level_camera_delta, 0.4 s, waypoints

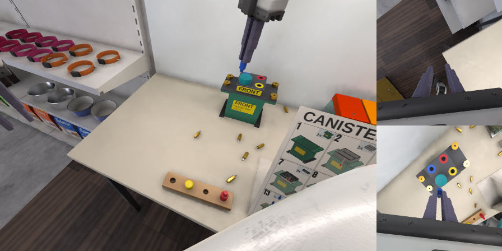R 183 242 505, -1 100 2, 34 2 -94, 11. L -452 312 292, 0 100 0, 72 0 69, 34. Base. Head -23 49. Camera 510, 0 75 66, 100 0 0

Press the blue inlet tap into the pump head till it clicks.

R534515548499500499489 L500500500 B500500500
